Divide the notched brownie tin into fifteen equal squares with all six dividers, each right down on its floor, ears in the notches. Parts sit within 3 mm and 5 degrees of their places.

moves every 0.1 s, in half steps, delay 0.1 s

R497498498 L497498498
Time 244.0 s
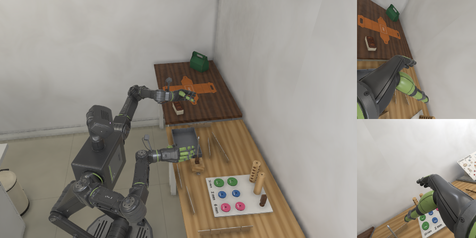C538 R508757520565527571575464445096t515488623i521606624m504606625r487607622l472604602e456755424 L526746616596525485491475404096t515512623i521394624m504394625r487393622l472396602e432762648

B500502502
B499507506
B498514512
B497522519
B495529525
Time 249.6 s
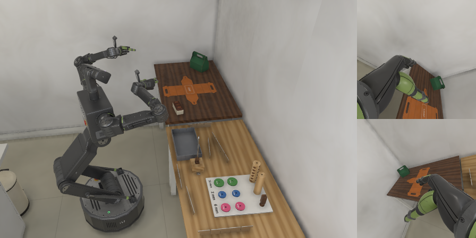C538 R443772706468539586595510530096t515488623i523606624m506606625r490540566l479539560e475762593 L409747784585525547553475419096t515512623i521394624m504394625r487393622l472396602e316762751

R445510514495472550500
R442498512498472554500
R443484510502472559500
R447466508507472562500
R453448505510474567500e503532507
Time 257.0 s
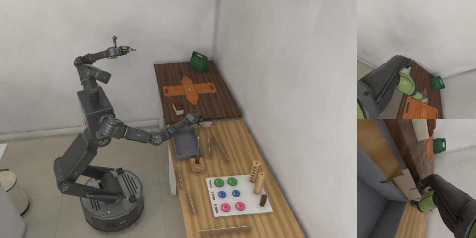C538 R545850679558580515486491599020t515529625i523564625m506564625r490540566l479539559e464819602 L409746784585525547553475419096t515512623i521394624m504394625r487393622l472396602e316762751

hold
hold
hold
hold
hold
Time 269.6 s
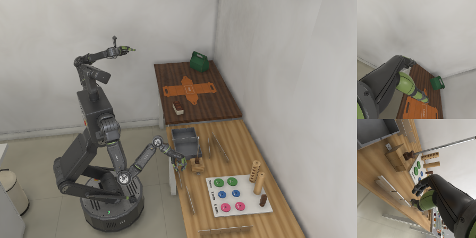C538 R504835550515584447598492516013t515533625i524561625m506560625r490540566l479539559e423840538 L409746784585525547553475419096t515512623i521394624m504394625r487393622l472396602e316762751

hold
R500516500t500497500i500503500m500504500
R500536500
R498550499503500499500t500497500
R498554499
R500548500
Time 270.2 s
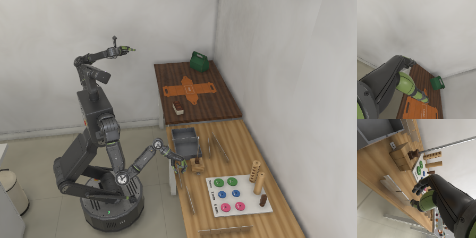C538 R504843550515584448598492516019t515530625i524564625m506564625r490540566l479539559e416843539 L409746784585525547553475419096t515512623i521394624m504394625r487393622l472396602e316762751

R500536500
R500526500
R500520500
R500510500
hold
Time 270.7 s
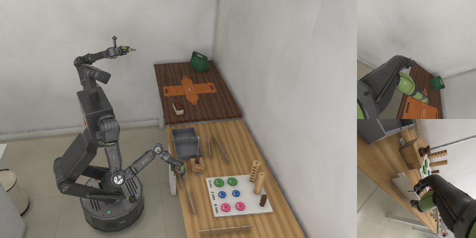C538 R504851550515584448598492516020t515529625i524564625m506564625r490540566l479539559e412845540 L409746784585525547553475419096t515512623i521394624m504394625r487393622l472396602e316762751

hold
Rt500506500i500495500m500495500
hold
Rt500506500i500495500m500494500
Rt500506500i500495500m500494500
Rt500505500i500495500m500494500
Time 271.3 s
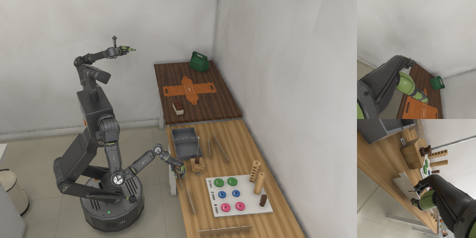C538 R504851550515584448598492516009t515535625i524559625m506559626r490540566l479539559e412845540 L409746784585525547553475419096t515512623i521394624m504394625r487393622l472396602e316762751

Rt500505500i500494500m500494500
Rt500505500i500494500m500495500
Rt501508497i499497499m500496498
Rt502517493i498494496m499493495r500500497l500500498
Rt503523489i497491495m499490493
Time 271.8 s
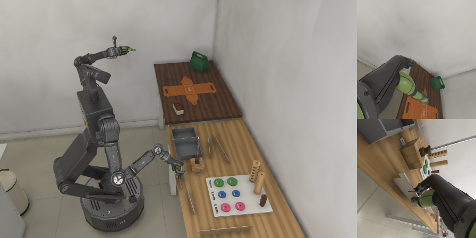C538 R504851550515584448598492516000t515539625i524553626m507553626r490540566l479539559e412845540 L408746784585525547553475419096t515512623i521394624m504394625r487393622l472396602e316762751

R501488498t503521491r500500497l501500497
R500466500t502521491i498489496r500500497
R502438504501498498500r500500497l501501497
R502414511500494500500r500500497
R501416534500484500500
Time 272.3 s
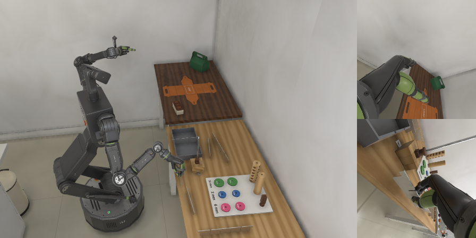C538 R504842550516584449598491517000t515541624i524553625m507553625r491540561l479540555e419842539 L409746784585524547553475419096t515512623i521394624m504394625r487393622l472396602e316762751

R500438568500472500500i497490496m498489495r500501497l500500498
R501464592499466502500
R502478598499464502500
R503490596500462500500r499501499l500501499
R503494593500462500500
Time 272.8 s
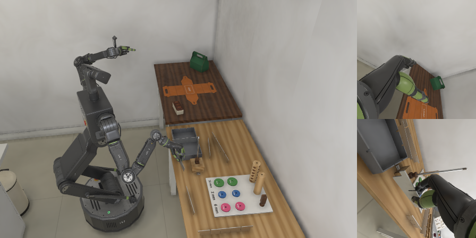C538 R505829571530584454590492544000t515541624i524553625m507553625r491540558l479540553e431838541 L409746784585525547553475419096t515512623i521394624m504394625r487393622l472396602e316762751

R502498590502462501500
R501500588502462501500r500501499l500501499
R501500585502462501500
R501500585500462500500
R502502583500462500500r500502499
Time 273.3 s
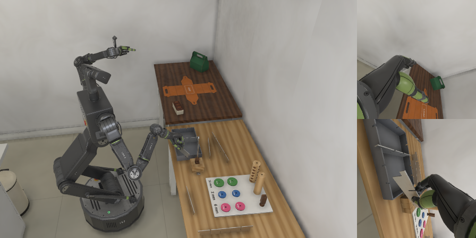C538 R505829596544584467568492572000t515541624i524553625m507553625r490542556l478542551e438838547 L409746784585525547553475419096t515512623i521394624m504394625r487393622l472396602e316762751

R503502582502462501500
R501500580502464501500
R503500582500464500500
R503500582500462500500e525500538
R502500583502462501500
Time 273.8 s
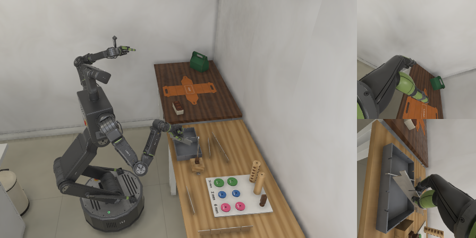C538 R506829618552584482543493590000t515541624i524553625m507553625r490543556l478542551e444837554 L409746784585525547553475419096t515512623i521394624m504394625r487393622l472396602e316762751

R503500586502462501500
R505500585500462500500
R504500587501462498500
R504498592503462499500
R504498592502464501500
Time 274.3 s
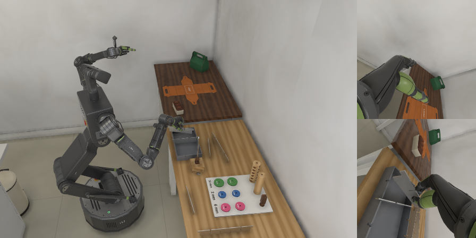C538 R507830645555584503504493600000t515541624i524553625m507553625r490543556l478542551e453834569 L409746784585525547553475419096t515512623i521394624m504394625r487393622l472396602e316762751

R505500590500466500500e525486567
R504500580500472500500
R502498562502480501500
R500498536502488501500
R498498513501494498500
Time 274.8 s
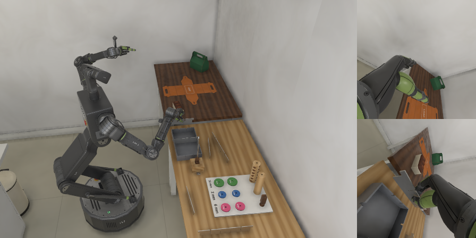C538 R508829667552584517479494598000t515541624i524553625m507553625r490543556l478542551e458831583 L409747784585525547553475419096t515512623i521394624m504394625r487393622l472396602e316762751

hold
hold
hold
Rt503520492m498489494
hold
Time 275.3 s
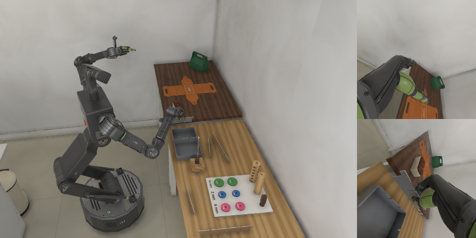C538 R508830668552583518477494597000t515541624i524553625m507553625r490543556l478542551e458831583 L409746784585525547553475419096t515512623i521394624m504394625r487393622l472396602e316762751

R499496494
hold
hold
hold
B499496500
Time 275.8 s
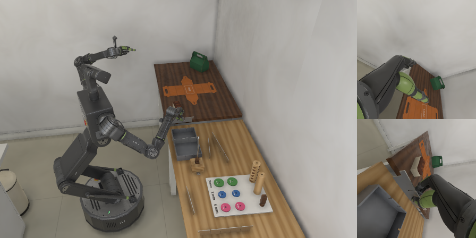C538 R508829668552583518477494597000t515541624i524553625m506553625r490543556l478542551e458831583 L409746784585525547553475419096t515512623i521394624m504394625r487393622l472396602e316762751

B497486499
B493472497
R502498487502500501500 B489458496
B487448495
B486444495
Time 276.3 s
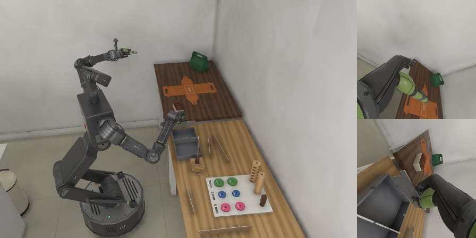C538 R511829653552584517478494597000t515541624i524553625m506553625r490543556l478542551e460831570 L413747770585525546552475418096t515512623i521394624m504394625r487393622l472396602e319761740

B485444495
B487449495
B489458496
B493471497
B496485498
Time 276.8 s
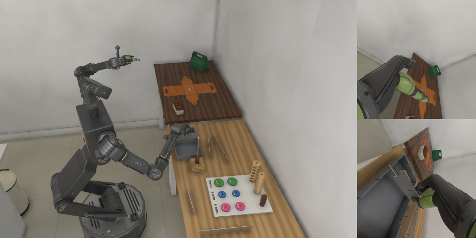C538 R518829622552584517480493598000t515541624i524553625m506553625r490543556l478542551e466831541 L422746740586525545550476417096t515512623i521394624m504394625r487393622l472396602e327762713

hold
hold
hold
hold
hold
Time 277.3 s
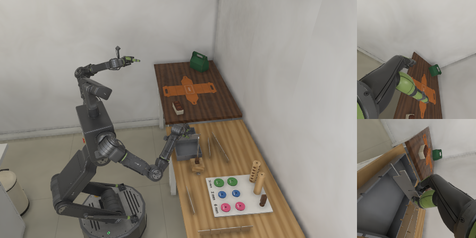C538 R518829621552584516480494598000t515541624i524553625m506553625r490543556l478542551e466831537 L422747741586525545550475417096t515512623i521394624m504394625r487393622l472396602e328762709

hold
Rt502521492
hold
hold
Rr499498501
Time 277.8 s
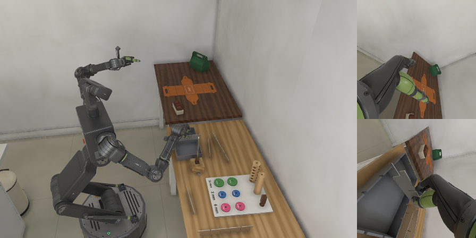C538 R518829620552584516480493598000t515541624i524553625m506553625r490543556l478542551e466831537 L422747740586525545550475417096t515512623i521394624m504394625r487393622l472396602e328762709

hold
Rr500498501
Rr500498501
Rr500498501
Rr500498501
Rr500498501
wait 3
R498506499
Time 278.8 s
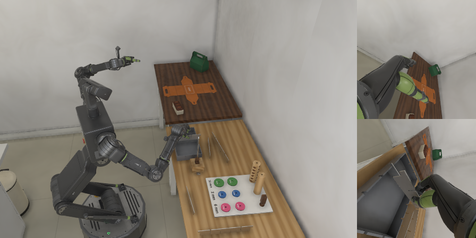C538 R518829620552584516480493598000t515541624i524553625m506553625r490538558l478542551e466831537 L423746740586525545550475417096t515512623i521394624m504394625r487393622l472396602e328762709

R497516501500498500500
R496524502501496503500
R496526502
R497522501
R497516501500498500500
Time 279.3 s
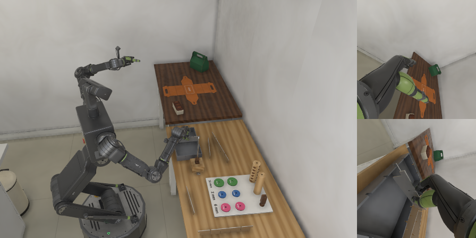C538 R517836621551584517479493597000t515541624i524553625m506553625r490538558l478542551e464833536 L423746740586525545550475417096t515512623i521394624m504394625r487393622l472396602e328762709

R497512498499498497500
R497512498501500496500
R498514496502500494500
R498516496502500494500
R499516497501500496500
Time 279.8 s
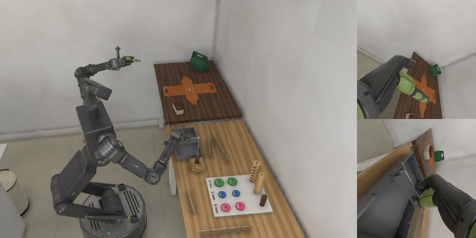C538 R517840621554582518478493597000t515541624i524553625m506553625r490538558l478542551e462835534 L422746740586525545550475417096t515512623i521394624m504394625r487393622l472396602e328762709

R498512499
R497508498
R495508497
R498510496501500503500
R501514498500500507500
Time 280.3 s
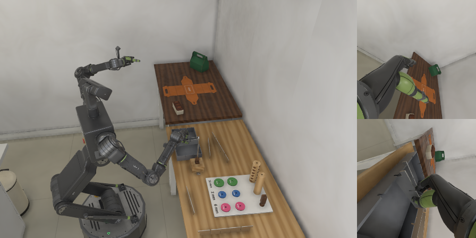C538 R517843621554582518478493597000t514541624i524553625m506553625r490538558l478542551e461837534 L423746740586525545550475417096t515512623i521394624m504394625r487393622l472396602e328762709

R501518498500500507500
R501516498499500504500
R501514498
R499512497
R499510497
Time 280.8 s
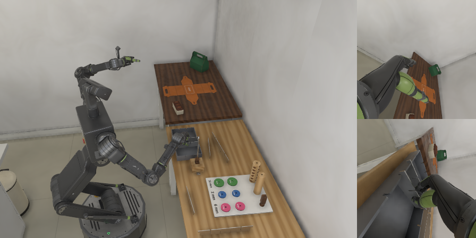C538 R517848621551584518478493597000t514541624i524553625m506553625r490538558l478542551e460837534 L422746740586525545550475417096t515512623i521394624m504394625r487393622l472396602e328762709

R499508497
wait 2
Rt502516494i498492497m500492496
Rt501505498i499497499m500497498
Rt500499500i500501500m500501500
Rt500497500i500503500m499503500
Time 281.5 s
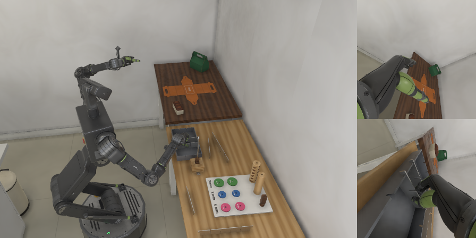C538 R517849621551584518478493597000t514540625i524554626m506553625r490538558l478542551e459838534 L422746740586525545550475417096t515512623i521394624m504394625r487393622l472396602e328762709

Rt500496500i500505500m499505500
Rt500493500i500508500m500507500r500501503l500499501
Rt501495500i500505500m501505500r500500503l501498505
Ri500502500m501502500r500502505l500499504
Rr500501504l500499502
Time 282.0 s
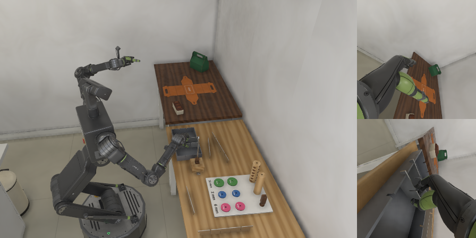C538 R517849621551584517478493597014t515533625i524561626m506561625r490538561l479540554e459838534 L422746740586525545550475417096t515512623i521394624m504394625r487393622l472396602e328762709

R498482499l500500502
R501462498r500500502
R501442498500496500500r500501501
R498430492500490500500r500501501l500500502
R490434464500480500500r500501501e519476482
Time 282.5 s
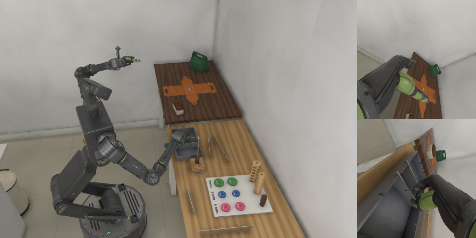C538 R517840621551584519476493597013t515532625i524561625m506561625r490540565l478540557e464833534 L422746740586525545550475417096t515512623i521394624m504394625r487393622l472396602e328762709

R484446434503472499500
R480466415503468499500l500500501
R477482405501466498500
R477492408501468498500
R479496416503470499500l501499501
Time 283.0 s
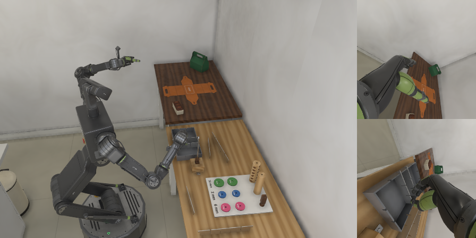C538 R512830602545583533451493587013t515532625i524561625m506561625r490540566l478540559e463830518 L423746739586525545550475417096t515512623i521394624m504394625r487393622l472396602e328762709

R484498431502478501500
R486500449500486500500
R492500473500492500500
hold
hold
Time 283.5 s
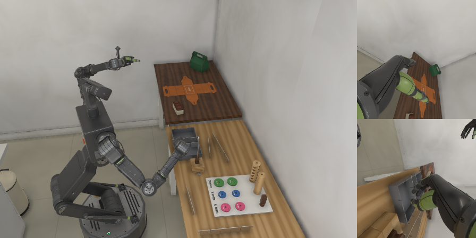C538 R509830589540582540438492578013t515532625i524561625m506561625r490540566l479539560e460829509 L422746739586525545550475417096t515512623i521394624m504394625r487393622l472396602e328762709

hold
hold
R499498497
B501497497
B506490487
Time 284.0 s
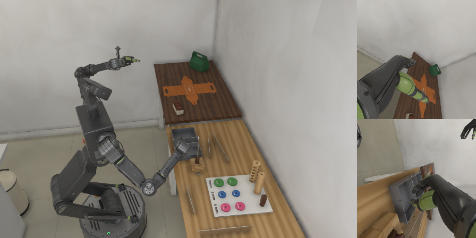C538 R509830589540582540438492578013t515532625i524561625m506561625r490540566l479539560e461829509 L423746739586525544550475417096t515512623i521394624m504394625r487393622l472396602e329762709

B512479473
B517468459
B521459447
B525451438
B528446432
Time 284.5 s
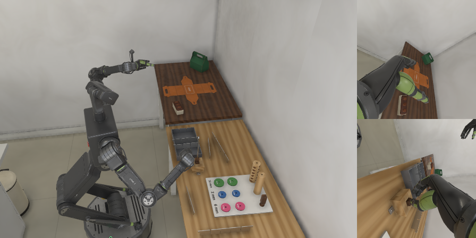C538 R522830559545582534450492586013t515532625i524561625m506561625r490540566l479539560e462829490 L457746720591525532538475411096t515512623i521394624m504394625r487393622l472396602e355761704

B529443428
B528443427
B527445429
B525449435
B523455443
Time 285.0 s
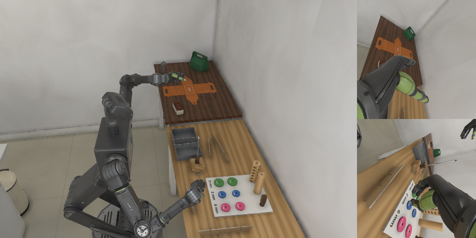C538 R536830497553582521475492596013t515532625i524561625m506561625r490540566l479539560e460829448 L517746669597525507513475404096t515512623i521394624m504394625r487393622l472396602e413762683

B519463453
B514474466
B508485480
hold
hold
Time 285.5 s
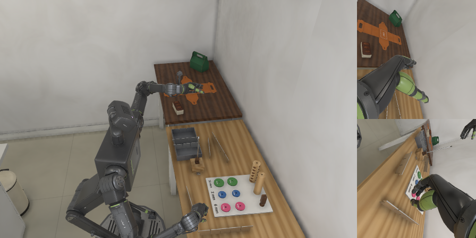C538 R535830465555582514488491599013t515532625i524561625m506561625r490540566l479539560e452829423 L540746638597525494500476403096t515512623i521394624m504394625r487393622l472396602e443762663

hold
hold
R502502494
hold
hold
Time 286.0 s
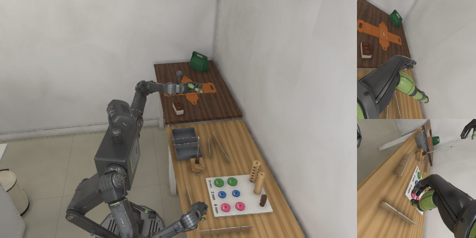C538 R535830466555582514488492599013t515532625i524561625m506561625r490540566l479539560e453829423 L539746639597525494500475403096t515512623i521394624m504394625r487393622l472396602e443762663

hold
R519502496t500498500i500502500m500502500
R544506488t500497500i500503500m500504500
R570512482m500503500
R587516479500502500500
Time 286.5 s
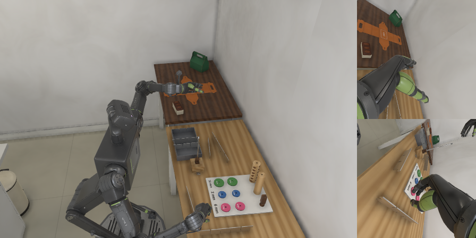C538 R542831465555582514488492599018t515530625i524563625m506564625r490540566l479539560e456828425 L539746640597525494500475403096t515512623i521394624m504394625r487393622l472396602e443762663

R589516478
R584514479
R566510484498502499500
R547506488
R524502492
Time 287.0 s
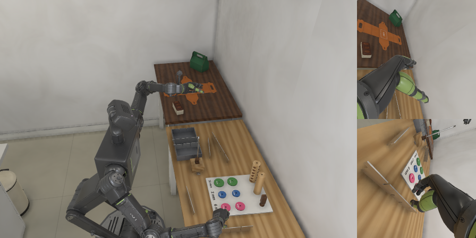C538 R565836460555583513489492599020t515530625i524564625m506564625r490540566l479539560e474819433 L539747640597525494500475403096t515512623i521394624m504394625r487393622l472396602e443762663

hold
hold
R497498498500500500500
hold
R498500499
R500516500
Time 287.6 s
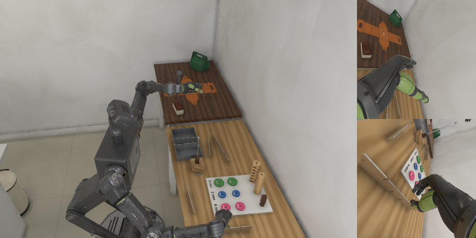C538 R566836460555583513489492599020t515529625i524564625m506564625r490540566l479539560e475819434 L539746640597525494500475403096t515512623i521394624m504394625r487393622l472396602e443762663

R500536500501500498500
R498552499503500499500
R498558499503500499500
R498544499
R498526499
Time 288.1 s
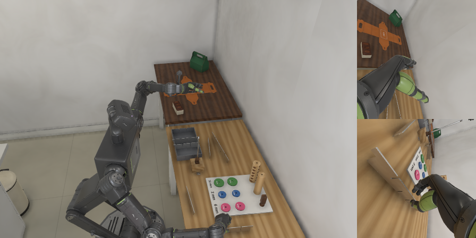C538 R566848460555582514489491599020t515529625i524564625m506564625r490540566l479539560e473823436 L539746640597525494500475403096t515512623i521394624m504394625r487393622l472396602e443762663

R498510499
hold
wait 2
Rt500506500i500495500m500495500
hold
Rt500506500i500494500m500495500
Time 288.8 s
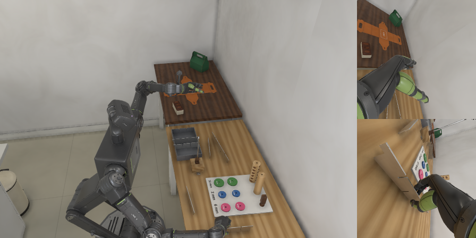C538 R566850460555582514489491599014t515532625i524562626m506562625r490540566l479539560e473823436 L539746640597525494500475403096t515512623i521394624m504394625r487393622l472396602e443762663

Rt500505500i500494500m500495500
Rt500505500i500494500m500495500
Rt500505500i500494500m500495500
Rt500505500i500495500m500495500
Rt500506498i499497499m500498499
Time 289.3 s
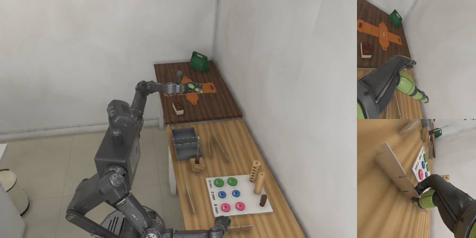C538 R566850460555582514489491599001t515539625i524554626m506555626r490540566l479539560e473823436 L539746640597525494500475403096t515512623i521394624m504394625r487393622l472396602e443762663

Rt501514495i498494497m500495497r500500498l500500498
Rt502521490i497490495m499491494r500500497
R498486499t503523490i498491495r500500497l501500497
R498464499r500500497
R498440499501502498500r500500497l501501497
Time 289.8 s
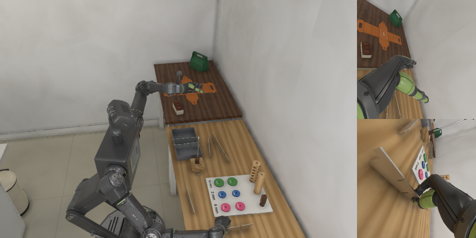C538 R566848460555582514489491599000t514540624i524551626m506553625r490540563l479539557e473822435 L539746640597525494500475403096t515512623i521394624m504394625r487393622l472396602e443762663

R497424501500508500500r500500497
R492430504500518500500
R485448512500528500500r500501497l500500498
R476468518500534500500
R472478520500536500500
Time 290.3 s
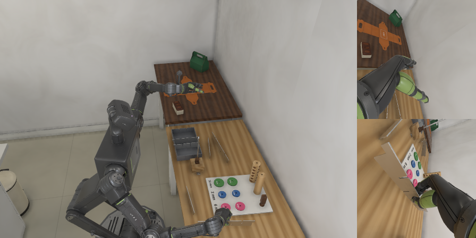C538 R564833462556582505505491600000t515540624i525552625m506554625r490541559l479540554e469823432 L539746640597525494500475403096t515512623i521394624m504394625r487393622l472396602e443762663

R471484522500536500500t504521491r499501498l500501498
R471488522500536500500
R471490522500536500500
R472492520500536500500i496490496r500501499l500501499
R472494520500536500500
